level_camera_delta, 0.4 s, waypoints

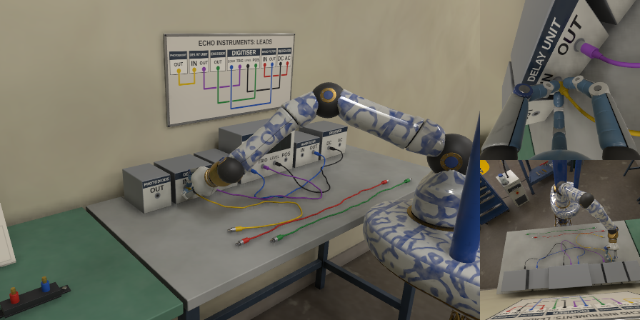R -152 516 1214, -53 51 68, 32 86 -39, 11, tips 0 -9 144, 14 6 145, -16 6 144. Base. Camera 1435, 1 33 95, 100 -2 0

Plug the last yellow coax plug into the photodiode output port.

R564436440499471499517t500486503i506505501m495505502 B500500500
